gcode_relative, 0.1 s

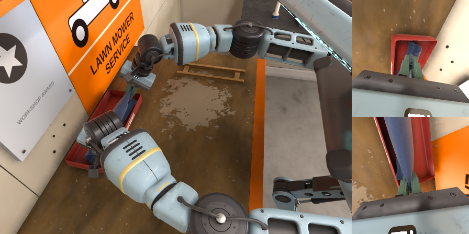R 785 -106 911, 46 19 -87, 88 2 47, 7. L 781 139 913, 47 -18 -87, 88 2 47, 7. Base. Camera 420 443 1518, 21 -61 -76, -96 -27 -5

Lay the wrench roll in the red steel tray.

T1 G91 G1 X4.4 Y-0.3 Z-7.8 A0.0 B-0.4 C0.0 S4.1
T2 G91 G1 X4.5 Y0.4 Z-8.0 A-0.1 B-0.3 C0.2 S4.3
